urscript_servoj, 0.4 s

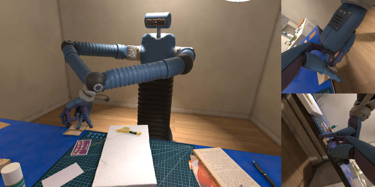R joints 108 53 -123 110 12 -47 83, 831 -308 735, 43 -15 -89, 88 26 39, 0, tips 35 90 107, 30 119 142, 5 31 67, -9 29 61. L joints 95 -3 -96 50 -67 52 143, 868 -286 756, 0 1 -100, -13 99 1, 90, tips 15 11 144, 23 -94 142, 6 -93 142, -9 -31 71. Torso joints 236. Camera 1411 101 1103, -94 -17 -29, -19 98 3
servoj([1.8892, 0.9333, -2.1505, 1.9150, 0.2147, -0.8138, 1.4565]) # right
rq_move(255) # right
set_thumb([0.035, 0.090, 0.107]) # right
set_index([0.030, 0.119, 0.142]) # right
set_middle([0.005, 0.031, 0.067]) # right
set_ring([-0.009, 0.029, 0.061]) # right
servoj([1.6573, -0.0604, -1.6816, 0.8807, -1.1756, 0.9017, 2.4908]) # left
rq_move(58) # left
set_thumb([0.015, 0.011, 0.144]) # left
set_index([0.023, -0.094, 0.142]) # left
set_middle([0.006, -0.093, 0.142]) # left
set_ring([-0.009, -0.031, 0.071]) # left
set_torso([0.236])

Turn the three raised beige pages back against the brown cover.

servoj([1.8933, 0.9296, -2.1548, 1.9123, 0.2272, -0.8128, 1.4491]) # right
set_index([0.030, 0.116, 0.143]) # right
servoj([1.6554, -0.0615, -1.6818, 0.8773, -1.1756, 0.9010, 2.4872]) # left
rq_move(71) # left
set_thumb([0.014, 0.011, 0.144]) # left
set_index([0.023, -0.087, 0.142]) # left
set_middle([0.006, -0.087, 0.142]) # left
set_ring([-0.009, -0.032, 0.071]) # left
